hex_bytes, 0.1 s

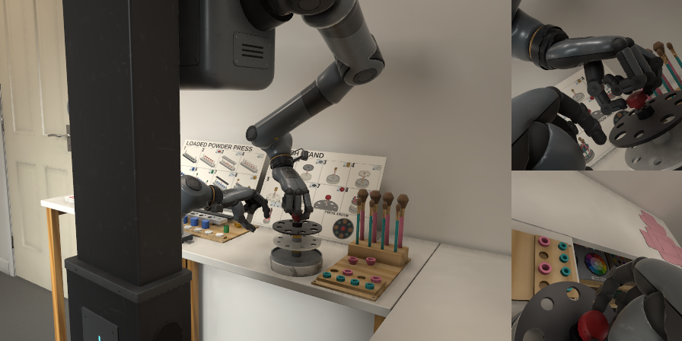R 110 314 1100, -1 100 0, 35 0 -94, 15, tips 17 24 108, 26 68 110, 6 44 75, -13 40 66. L 10 324 1109, 51 81 30, -60 58 -54, 21, tips 17 -21 123, 26 -72 124, 6 -44 75, -13 -40 67. Base. Camera 1250, 0 17 99, 100 -1 0

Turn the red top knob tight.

800800800800800800E177FF8208017F37E47F28008087E08028037DB800800800800800800C82800800800800800800800800800800800800800800800
